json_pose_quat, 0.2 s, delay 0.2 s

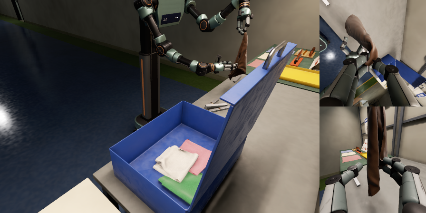R 649 35 1016, 50 86 3, 86 -50 0, 46, tips 0 -32 145, 12 31 146, -12 31 147. L 667 60 1220, 33 -39 -86, 81 -34 47, 0, tips 0 -10 140, 12 1 144, -12 4 143. Base. Camera 1109 -1222 1458, -56 63 -54, 74 67 0
{"right": {"position": [0.649, 0.035, 1.016], "rotation": [0.358, -0.602, -0.347, -0.623], "gripper": 0.046, "thumb": [0.000, -0.032, 0.145], "index": [0.012, 0.031, 0.146], "middle": [-0.012, 0.031, 0.147]}, "left": {"position": [0.667, 0.060, 1.220], "rotation": [0.265, 0.818, 0.509, 0.038], "gripper": 0.000, "thumb": [0.000, -0.010, 0.140], "index": [0.012, 0.001, 0.144], "middle": [-0.012, 0.004, 0.143]}, "base": [0.000, 0.000, 0.000]}

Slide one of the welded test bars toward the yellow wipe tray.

{"right": {"position": [0.650, 0.035, 1.016]}, "left": {"thumb": [0.000, -0.026, 0.127], "index": [0.012, 0.019, 0.133], "middle": [-0.012, 0.020, 0.132]}}
